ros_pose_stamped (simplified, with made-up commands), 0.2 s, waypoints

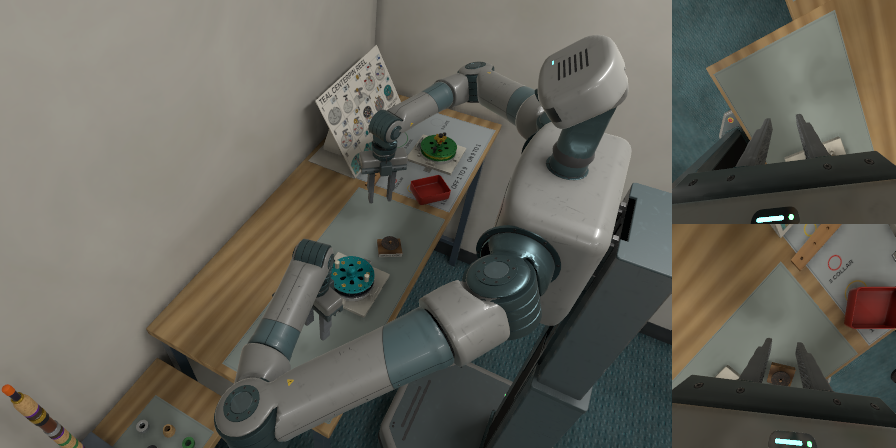R 494 -240 105, 0 0 -100, -79 -61 0, 45. L 431 238 107, 0 1 -100, 96 -29 0, 45. Base. Camera 85 754 1139, 33 -59 -73, -87 -49 -1
right_pose: {position: {x: 0.4937, y: -0.2401, z: 0.1046}, orientation: {x: -0.898, y: 0.440, z: 0.000, w: 0.001}}
right_gripper: {position: 0.0449}
left_pose: {position: {x: 0.4313, y: 0.2381, z: 0.1068}, orientation: {x: -0.802, y: -0.597, z: -0.002, w: 0.002}}
left_gripper: {position: 0.0450}
base: {forward: 0.0000, left: 0.0000, turn_left: 0.000}

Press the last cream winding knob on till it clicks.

finished: true
